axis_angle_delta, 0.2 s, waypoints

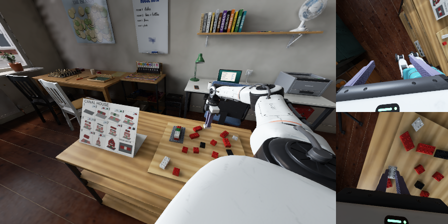R 320 -735 81, 0 0 -100, -63 78 0, 24. L 358 257 494, 0 0 -100, 0 -100 0, 128. Base. Head -49 33. Camera 128 -68 597, 55 -64 -55, -76 -65 0

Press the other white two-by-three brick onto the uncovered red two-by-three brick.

right position: 2.0 1.6 1.0; rotation: 0.00 0.01 1.00 9.6; gripper: 0.0
left position: 0.0 0.0 0.0
base: 0.0 0.0 0.0
head: 0.1 0.0
